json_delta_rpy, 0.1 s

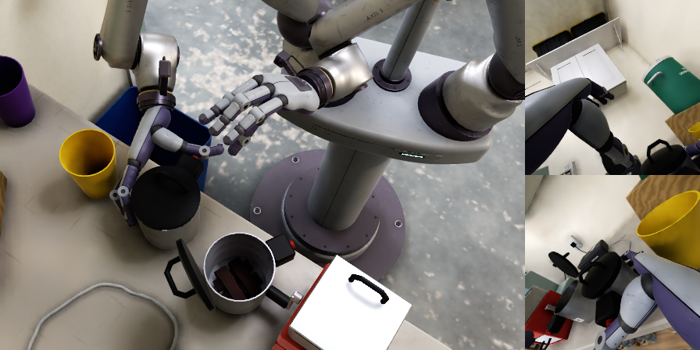R 435 -334 68, 53 81 -24, 81 -57 -16, 106, tips 17 -41 115, 32 143 116, 6 144 116, -21 144 112. L 397 -272 217, 78 -53 -34, -27 19 -94, 106, tips 17 13 136, 28 -115 137, 6 -116 138, -18 -116 134. Camera 796 -173 913, -45 -4 -89, -24 97 7

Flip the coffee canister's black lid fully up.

{"right": {"middle": {"middle_x": 0.0, "middle_y": -1.3, "middle_z": 1.3}, "ring": {"ring_x": -0.4, "ring_y": -0.8, "ring_z": 1.3}}, "left": {"position": {"x": 2.7, "y": -1.5, "z": -5.0}}}
